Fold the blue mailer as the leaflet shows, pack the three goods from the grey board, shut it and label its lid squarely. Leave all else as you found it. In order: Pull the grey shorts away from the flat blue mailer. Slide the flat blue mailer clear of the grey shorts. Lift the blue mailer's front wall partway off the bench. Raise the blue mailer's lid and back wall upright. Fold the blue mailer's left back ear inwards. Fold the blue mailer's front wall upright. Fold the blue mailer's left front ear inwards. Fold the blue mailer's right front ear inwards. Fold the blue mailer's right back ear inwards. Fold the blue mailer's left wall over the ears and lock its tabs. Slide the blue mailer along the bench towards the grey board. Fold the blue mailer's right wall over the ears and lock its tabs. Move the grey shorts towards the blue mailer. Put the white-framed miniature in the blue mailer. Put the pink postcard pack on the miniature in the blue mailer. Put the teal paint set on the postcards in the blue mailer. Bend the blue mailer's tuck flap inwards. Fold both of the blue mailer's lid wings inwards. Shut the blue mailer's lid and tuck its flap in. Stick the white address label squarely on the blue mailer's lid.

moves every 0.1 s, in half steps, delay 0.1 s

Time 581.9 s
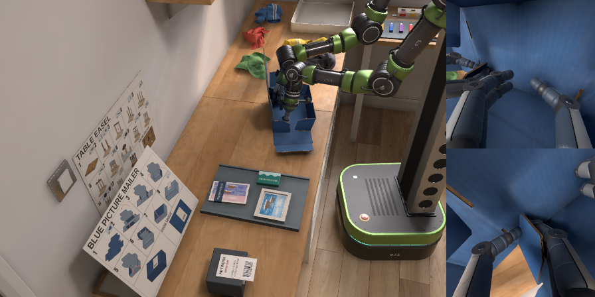C543 R537791636470594482450468419000t500495642i512508647m488508646e629715642 L541784606484588545489544411023t500522646i512482647m488482647e624714552

L545388458503500530500t500496500i500503500m500502500
L538412431507502522500t500494499i500505499m500505499
L526444401513504514500t500489496i500509497m500510497
L514474376518506502500t500501501i500499501m500499501
L509492362521506497500t500499500i500501500m500501500
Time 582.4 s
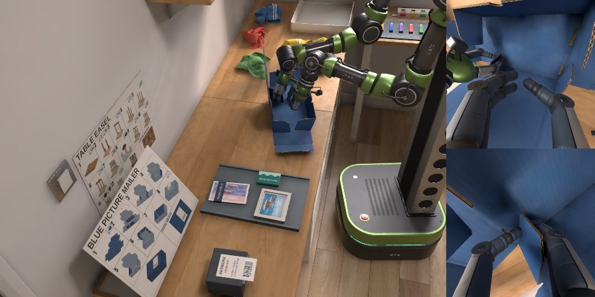C543 R537791636470594482450468419000t500495642i512508647m488508646e628714642 L547765596471582548481544413004t500511643i512489645m488490645e641719541

L506500359522508495500t500507503i500495502m500494502
L504504359520508493500t500504502
L505510361520508493500
L509520364518506492500i500499501
L516538368516504494500
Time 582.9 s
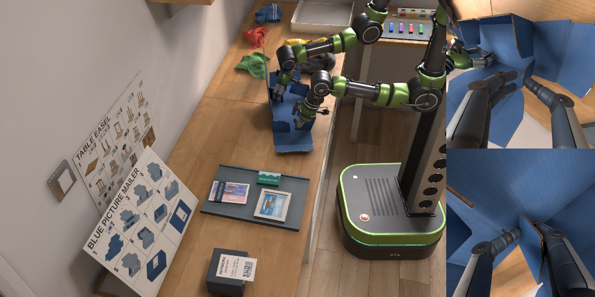C543 R537791636470594482450468419000t500495642i512508647m488508646e628714642 L549764568477575562478558421011t500515645i512487646m488487646e650719536

L521552373514504493500
L524562376512504493500
L523566382510502494500
L521570406495498495500
L515574438478494497500
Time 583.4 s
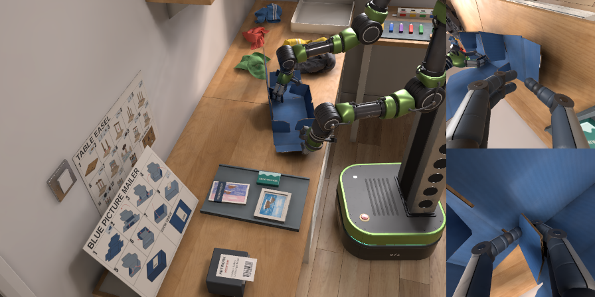C543 R537791636470594482450468419000t500495642i512508647m488508646e629714642 L553773542482569570479567429012t500515646i512486647m488486646e650719535

L508574475464490497500
L505570503459490498500
L503552530469492501500
L501532546
L500516541
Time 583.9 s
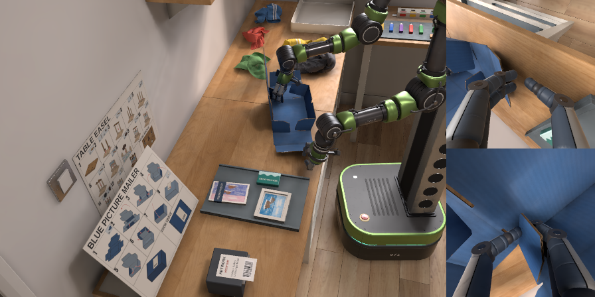C543 R537791636470594482450468419000t500495642i512508647m488508646e628714642 L555788536481581555484553417012t500515646i512486647m488486646e652719536

hold
Li500496502
Li500492503m500496502
Li500490503m500495502
Li500489504m500494503
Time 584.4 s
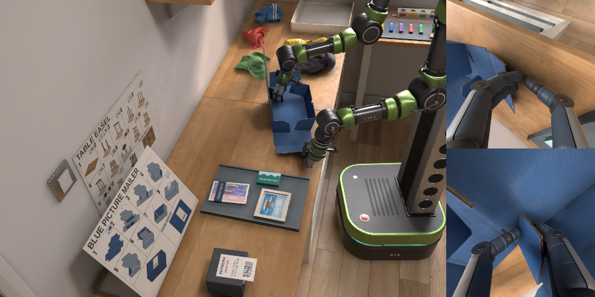C543 R537791636470594482450469419000t500495642i512508647m488508646e628714642 L555789540479583553484550415006t500515646i512493644m488490645e653719536

L499502512508502500500t500508500i500479504m500484503
L497498522523506499500t500516500i500473503m500477502
L496496534537510499500t500517500i500462502m500466501
L498498543546512497500t500515500i500459501m500467501
L497496553546512497500t500511500i500461501m500467501
L496482549542512498500t500511501i500482499m500481499
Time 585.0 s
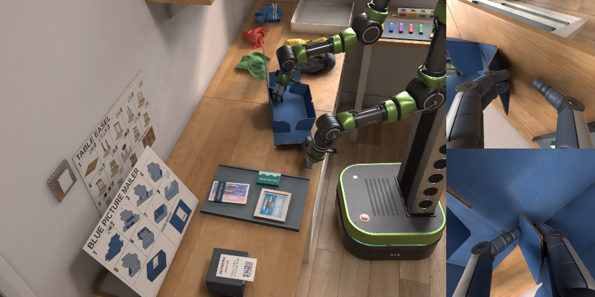C543 R537791636469594482450468419000t500495642i512508647m488507646e628714642 L555787543482573566480563425045t500528645i512464646m488467646e651719536

L498468549537510499500t500511501i500494500m500495500
L496456550531508499500t500509501i500502501m500508501
L497450555527508500500t500502500i500506501m500513501
L496448559521506499500t500496500i500508501m500513501
L497456563519504498500t500495500i500508501m500509500
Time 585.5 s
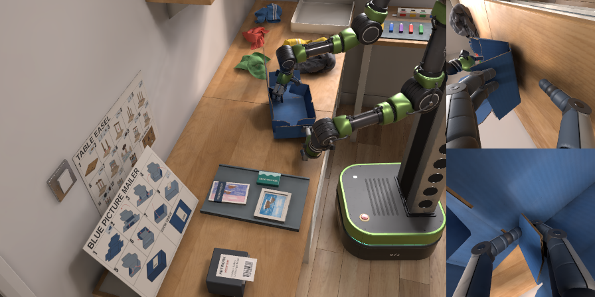C543 R537791636470594482450468419000t500495642i512508647m488507646e628714642 L554781553488554583477580444067t500540645i512453646m488458646e648719535

L496464567515504499500t500496500i500508501
L498474574513504499500i500506500
L498482576508502500500i500506500
L499488578i500505500
L499494578i500505500
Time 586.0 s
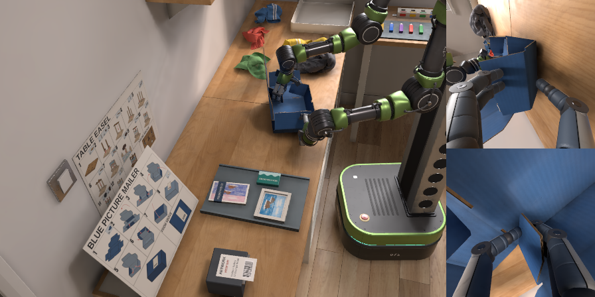C543 R537791636470594482450468419000t500495642i512508647m488507646e628714642 L554773567491546589476585454052t500535645i512464646m488467646e648719535

L501498572490498500500
L501504562475494500500i500504500
L502508550461490501500i500504500
L503512540454488501500
L503512530452486503500i500505500
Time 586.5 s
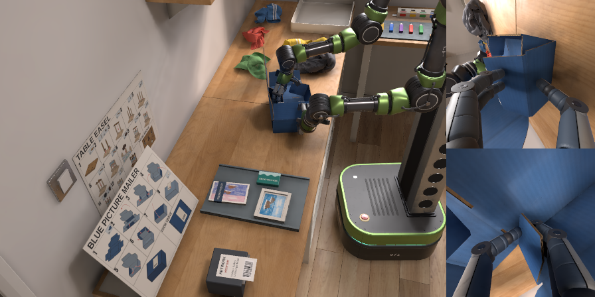C543 R537791636470594482450468419000t500495642i512508647m488507646e628714642 L554773581489554583477580445051t500535645i512466647m488467646e650719536

L503514521450486502500
L502514515458488502500
L501512511473492502500
Li500501501
hold
